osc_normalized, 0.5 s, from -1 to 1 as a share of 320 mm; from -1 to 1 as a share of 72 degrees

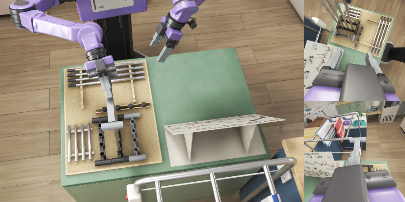R 722 -101 406, 90 9 -43, 10 -99 -1, 0. L 568 106 384, 16 -46 -87, -99 -6 -16, 74. Base. Camera 1274 -91 1357, -46 12 -88, 23 97 1

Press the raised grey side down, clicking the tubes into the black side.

[-0.002, -0.001, 0.004, -0.002, 0.001, 0.000, 1.00, 0.000, 0.000, 0.000, 0.000, 0.000, 0.000, -0.58, 0.000, 0.000, 0.000]
